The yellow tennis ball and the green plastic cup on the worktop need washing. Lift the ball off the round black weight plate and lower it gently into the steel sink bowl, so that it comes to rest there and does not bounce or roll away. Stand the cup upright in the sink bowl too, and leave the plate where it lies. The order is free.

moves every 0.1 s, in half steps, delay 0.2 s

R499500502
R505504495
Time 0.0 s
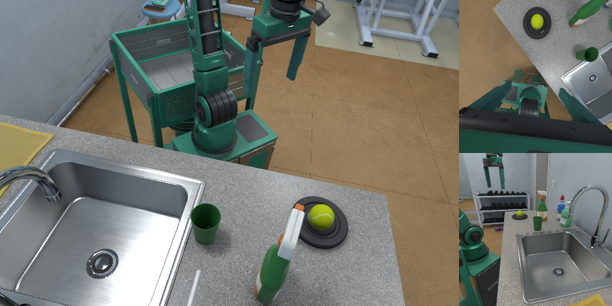C548 R532612408500600500416500446128e478565495

R514510482500502500500
R530524464500508500500
R545536446500516500500
R554544433500526500500
R559546430498534499464
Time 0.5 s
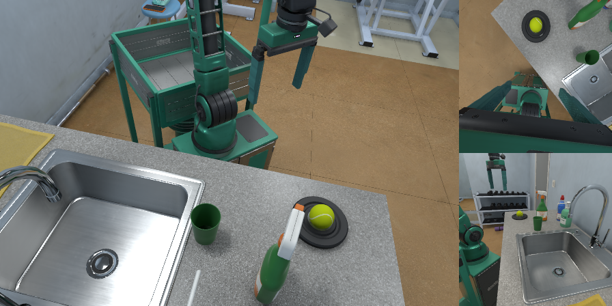C548 R539617400500600501413500451128e482562488

R559548430498536499500
R557550431498538499500
R557554431498538500500
R556556433498538500500
R554560433500538498500
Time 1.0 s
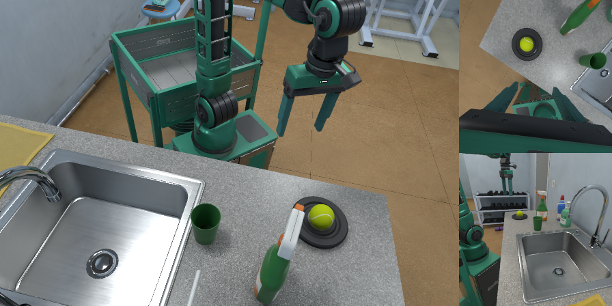C548 R553629383500600500402500479092e491559471

R550560436500538498500
R549566439498536499500
R548572443498530499500
R542574451498522499500
R535576457500512498500
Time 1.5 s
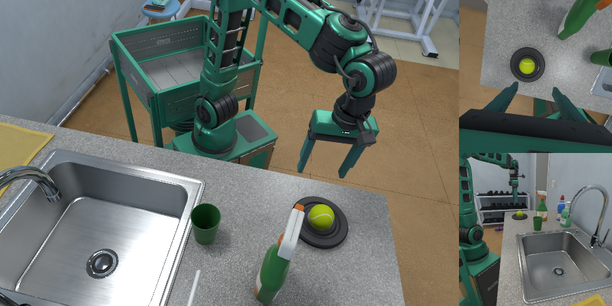C548 R567647365499600501401499513092e506559452

R524560472
R514544482
R507524494
R501510498
R500504500
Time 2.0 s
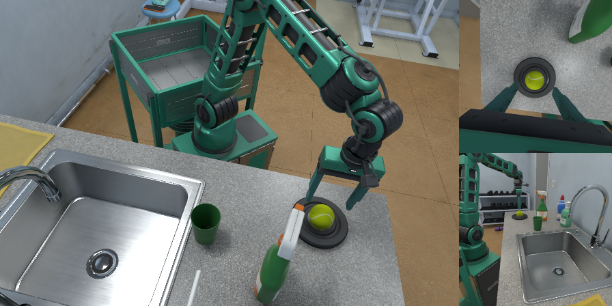C548 R575664356500600501402500521092e517562440

hold
hold
hold
hold
hold
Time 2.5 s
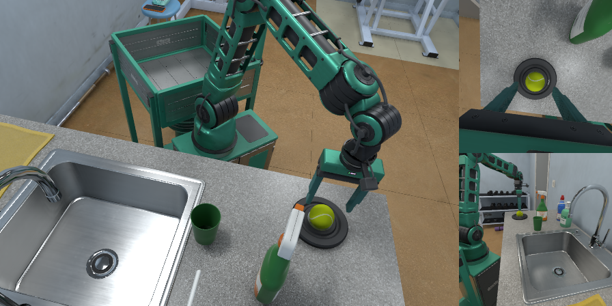C548 R575664356500600500402500521092e518562440

R499494504
hold
R499496504
hold
hold
R499510502
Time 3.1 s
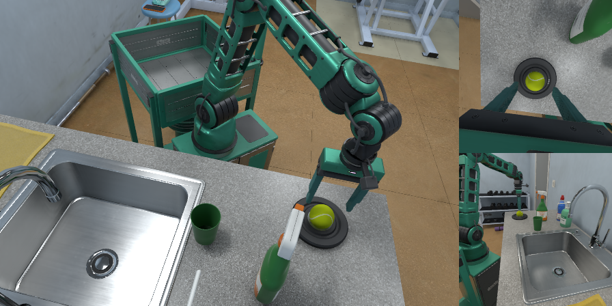C548 R575664356500600500402500521092e517562440

R498526500
R500544500
R500554500
R499554502
R499544502
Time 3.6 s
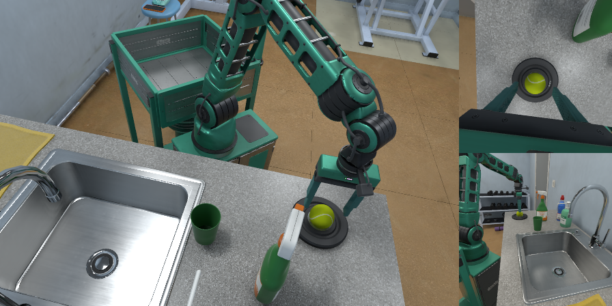C548 R575671356500600500402500520092e519563438

R499532502
R498522500
R499508502
hold
R499498502
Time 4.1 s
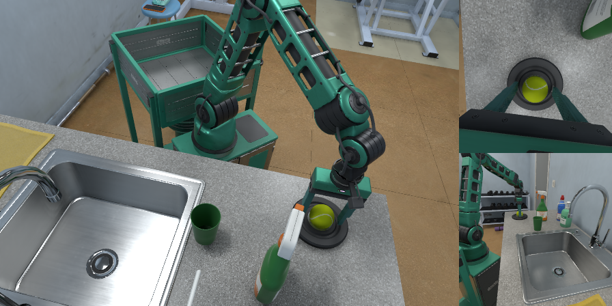C548 R575681356500600500402500521092e522564435

R499498502498500500460
R499498502498500500460
R499496502500500500460
R498498500500500500460
R498500500500500500480
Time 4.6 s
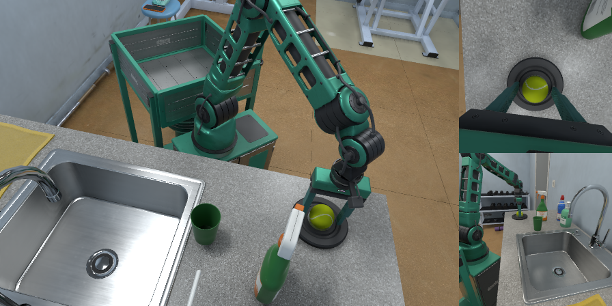C548 R575681356500600500402500520072e522564435

hold
R499488502
R499476502
R493458504
R483442506
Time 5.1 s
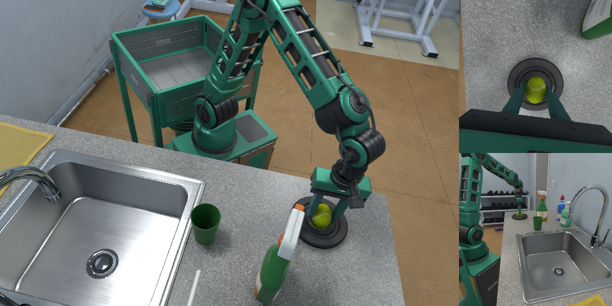C548 R575680356500600500402500520049e522564435

R467436508
R451448512500500500495
R448462513
R459478510
R475490506
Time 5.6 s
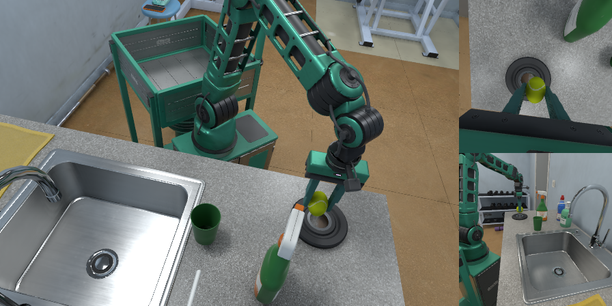C548 R567667357500600500402500520049e515561442

R489496505
hold
hold
hold
hold
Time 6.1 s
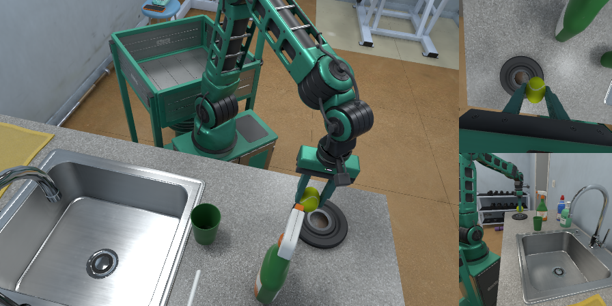C548 R563665358500600500402500520048e511560445

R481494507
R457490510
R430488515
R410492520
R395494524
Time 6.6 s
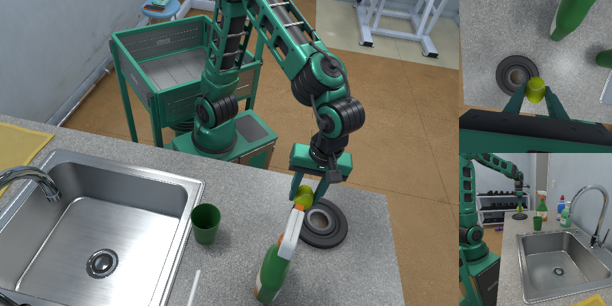C548 R555664360500600500402500520048e507559449

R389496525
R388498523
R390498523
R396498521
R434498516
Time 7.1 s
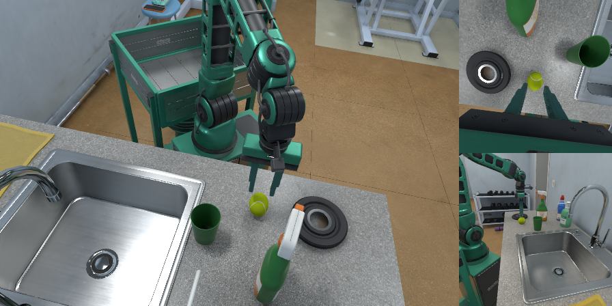C548 R529664365501600500402501520044e497558459

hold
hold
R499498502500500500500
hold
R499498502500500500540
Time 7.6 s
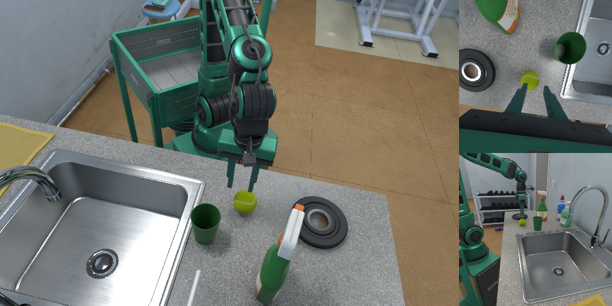C548 R518664367500600500402500520044e493558464

R506502501500500500540
R512506499500500500540
R516510498500500500540
R516510496500500500540
R514512497500500500540
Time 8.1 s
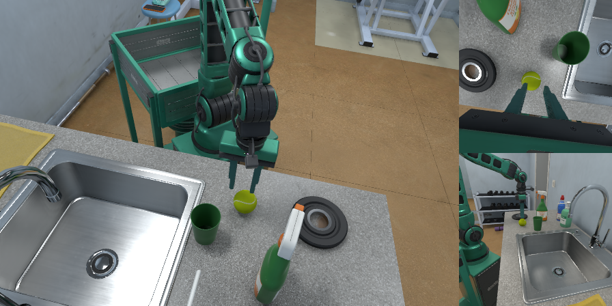C548 R520665367500600500402500520044e494558463

R512516497500500500540
R510526500498500499522
R510538500
R504546501500500500500
R500550500
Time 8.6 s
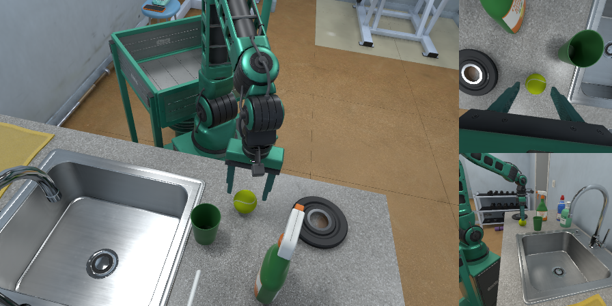C548 R523671365501600499402501520084e496558460

R499544502
R499532502
R499514502
hold
hold
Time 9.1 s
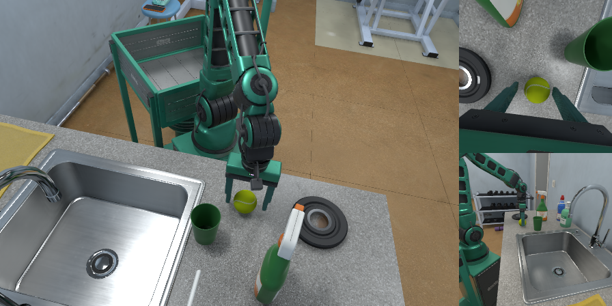C548 R524683365500600500402500520092e500559454

R498496500500500500460
R498496500500500500460
R499498502500500500460
hold
hold
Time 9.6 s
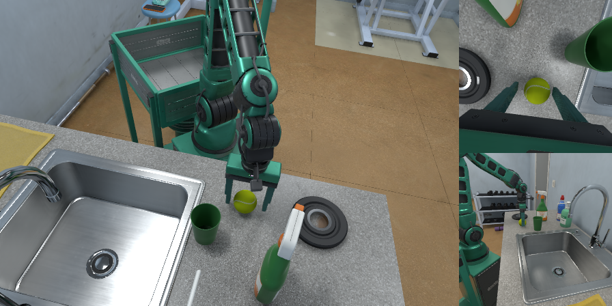C548 R524683365500600500402500520092e500559454

R499498502500500500475
R499496502
R499482502
R498466500
R492446502
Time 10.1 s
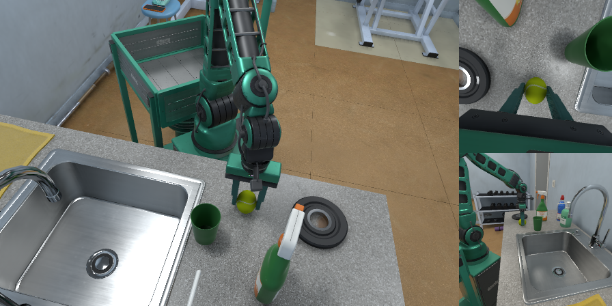C548 R524682365500600500402500520055e500559454

R487428505
R481434507
R477456508
R483478506500500500500
hold
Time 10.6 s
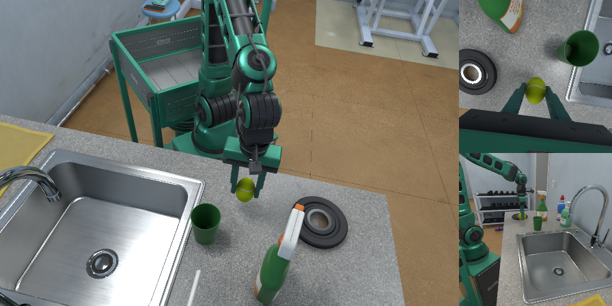C548 R521668366501600500402501520050e496558461

R498498500
hold
hold
hold
R481492507
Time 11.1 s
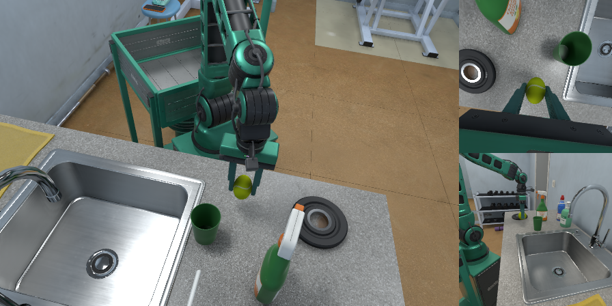C548 R520667366501600500402501520048e494558462

R459488510
R429488513
R406494510
R388496506
R389500500
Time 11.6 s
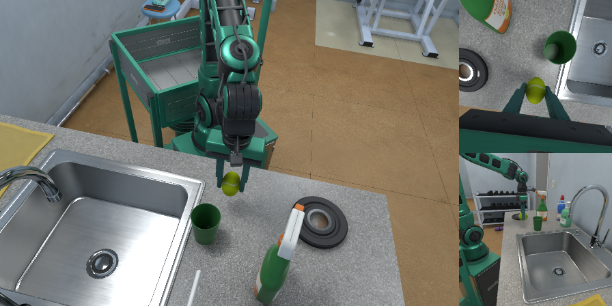C548 R509665368501600500402501520048e492558466

R388498494
R385498491
R388498488
R388500486
R390510486
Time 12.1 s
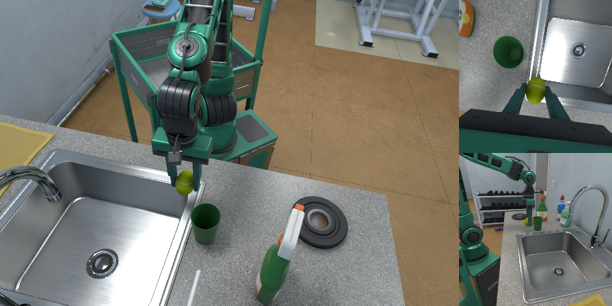C548 R476665366501600500402501520048e493558463

R391522485
R406546486499500502500
R421570488
R440590492
R458602496
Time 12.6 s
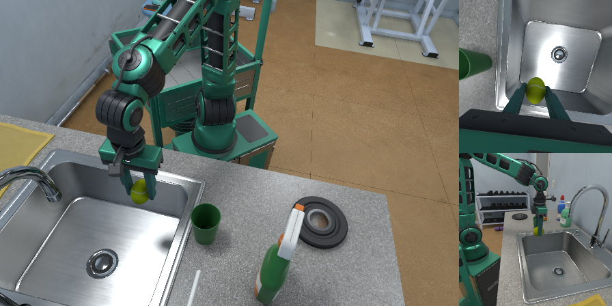C548 R452673362501600500402501520048e495559449

R475606498
R485608499
R494610501
R499606502
R500596502
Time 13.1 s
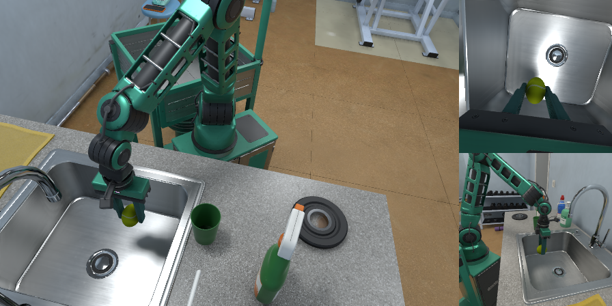C548 R443701361500600500402500520048e494565425

R500580500
R500556500
R499534502
R499522502
R499520502500500500540
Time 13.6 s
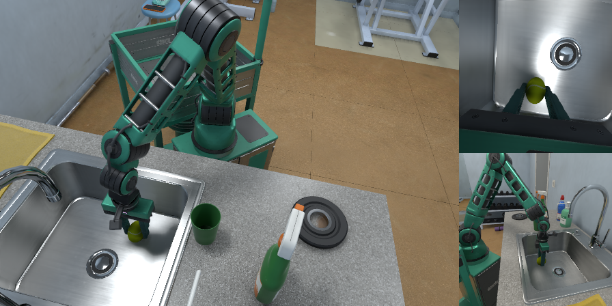C548 R444723360500600500402500520048e492573406

hold
hold
R500498500
hold
hold
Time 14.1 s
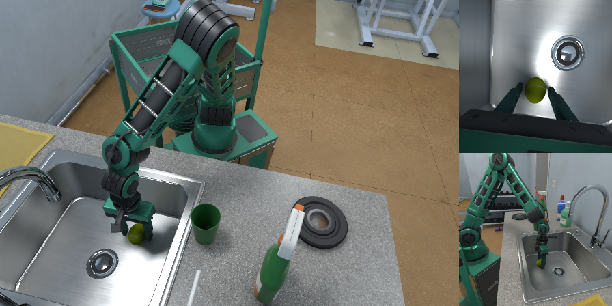C548 R443726361500600500402500520084e491575403

R499498502
hold
hold
hold
hold
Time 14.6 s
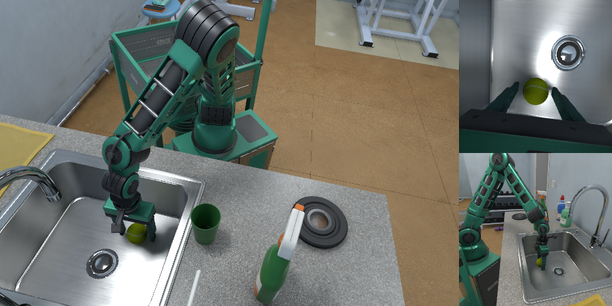C548 R444726360500600500402500520088e491575403

hold
R498500500
hold
hold
hold
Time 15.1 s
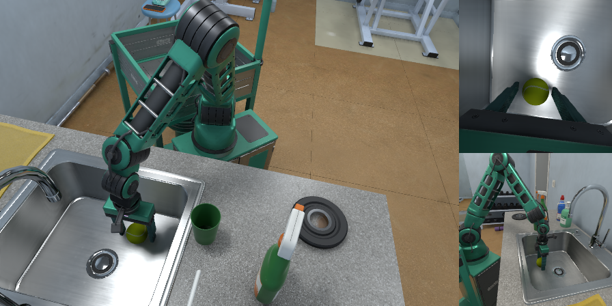C548 R443727360500600500402500520088e491575403

R499480502e517502494
R499460502
R500434502
R498414500
R498402500
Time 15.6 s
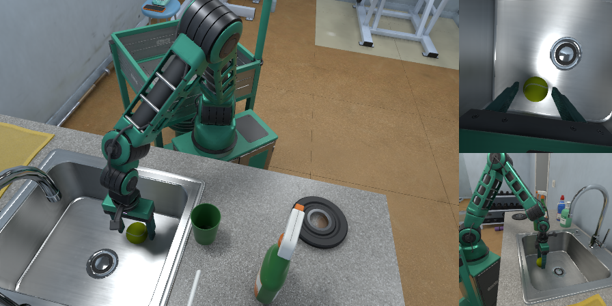C548 R443721360500600500402500520088e492574405

R499396502500500500510
R499392502
R499392502
R502396500
R506396501
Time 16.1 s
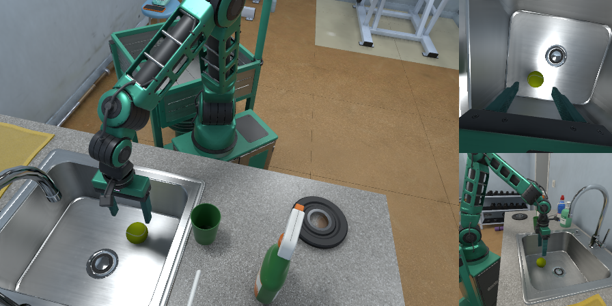C548 R443694360500600499402500520088e495564426

R516396496
R525400494
R542410488
R557416482
R573434478
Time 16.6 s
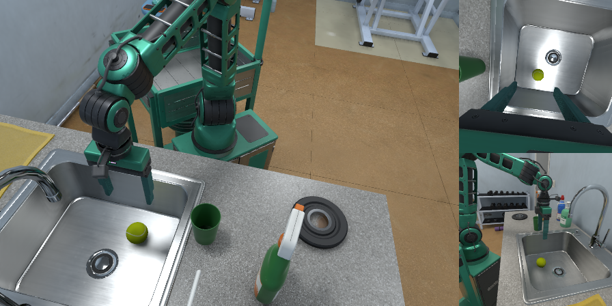C548 R448667359500600499402500520098e495560444

R585454475
R592474472
R596488471
R597498468
R600500470
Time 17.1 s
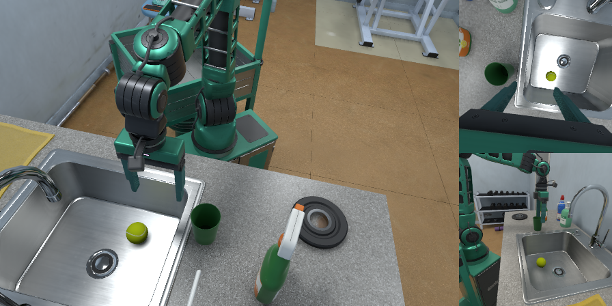C548 R470654352500600500402500520098e496559451

R590504472
R579506477
R556508484
R531508492
R514506497
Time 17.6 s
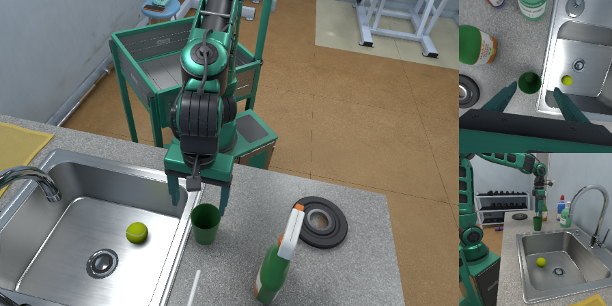C548 R494655344499600500402499520098e500559447

R504504499
R499500502
hold
hold
hold
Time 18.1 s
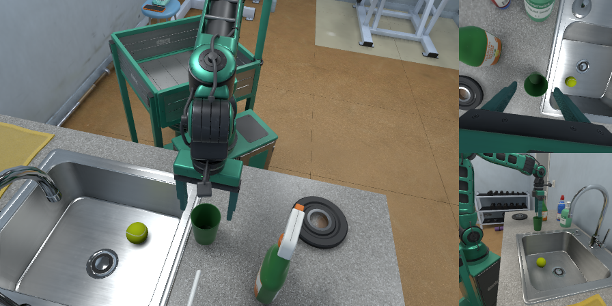C548 R497657343500600500402500520098e501560445

R497514503
R497530503
R496544501
R496548501
R499540502
R499524502
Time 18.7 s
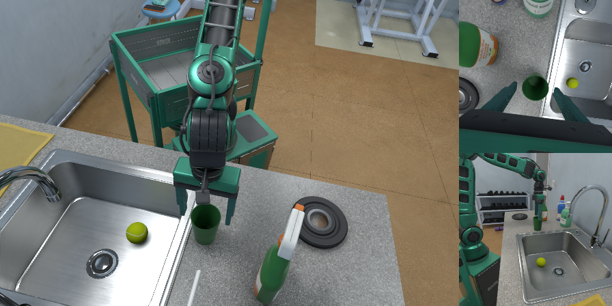C548 R496664343500600500402500520098e501560444

R499512502
hold
hold
R499498502500500500471
hold
hold
